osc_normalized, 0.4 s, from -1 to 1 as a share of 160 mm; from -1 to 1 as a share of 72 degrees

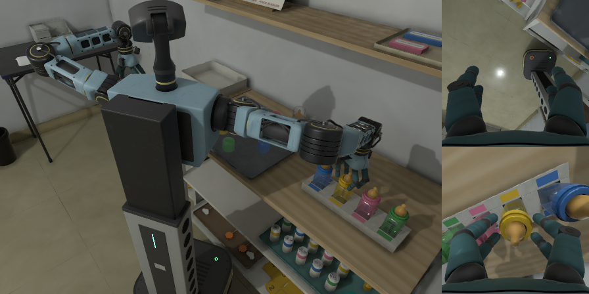R 202 -611 128, 0 0 -100, 80 60 0, 54, tips 19 -35 131, 19 35 131, -19 35 131, -19 -35 131. L 329 341 289, 0 0 -100, 0 -100 0, 112, tips 19 66 131, 19 -66 131, -19 -66 131, -19 66 131. Base. Camera -681 -446 893, 73 27 -62, 34 -94 0

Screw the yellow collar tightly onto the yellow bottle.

[0.001, -0.001, 0.002, 0.000, 0.000, 0.003, 0.19, 0.000, 0.034, 0.000, 0.000, -0.034, 0.000, 0.000, -0.034, 0.000, 0.000, 0.036, 0.000, 0.000, 0.000, 0.000, 0.000, 0.000, 0.000, -1.00, 0.000, 0.000, 0.000, 0.000, 0.000, 0.000, 0.000, 0.000, 0.000, 0.000, 0.000, 0.000, 0.000, 0.000, 0.000]
